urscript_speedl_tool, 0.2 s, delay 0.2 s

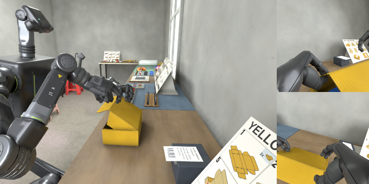R -123 223 648, 14 88 46, 99 -10 -12, 57, tips 15 9 124, 24 82 125, 6 82 125, -10 40 65, -22 39 59. L -59 285 829, 22 58 -79, -81 56 18, 1, tips 13 -31 124, 23 -45 124, 6 -50 125, -10 -43 56, -22 -42 51. Base. Camera 421, 0 28 96, 100 0 0

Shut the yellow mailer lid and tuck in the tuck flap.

speedl(in_tool([0.196, -0.009, 0.167, 0.07, -0.15, 0.00]), a=5) # right
rq_move(106) # right
set_thumb([0.000, 0.000, 0.000]) # right
set_index([0.000, 0.000, 0.000]) # right
set_middle([0.000, 0.000, 0.000]) # right
set_ring([0.000, 0.000, 0.000]) # right
set_little([0.000, 0.000, 0.000]) # right
speedl(in_tool([0.000, 0.000, 0.000, 0.00, 0.00, 0.00]), a=5) # left
rq_move(255) # left
set_thumb([0.000, 0.000, 0.000]) # left
set_index([0.000, 0.000, 0.000]) # left
set_middle([0.000, 0.000, 0.000]) # left
set_ring([0.000, 0.000, 0.000]) # left
set_little([0.000, 0.000, 0.000]) # left
set_base([0.000, 0.000, 0.00])
